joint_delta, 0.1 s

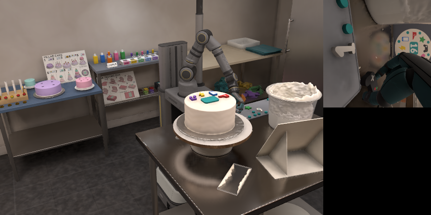R joints -46 17 -10 133 -91 35 89, 426 122 62, 17 -52 -84, 95 31 0, 17, tips 13 19 105, 13 60 105, 5 37 57. Torso joints 593. Base. Camera 1787 -978 895, -83 37 -42, 43 90 -4

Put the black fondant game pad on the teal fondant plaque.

R507482496502511495473485t500504499i501497500m500500501
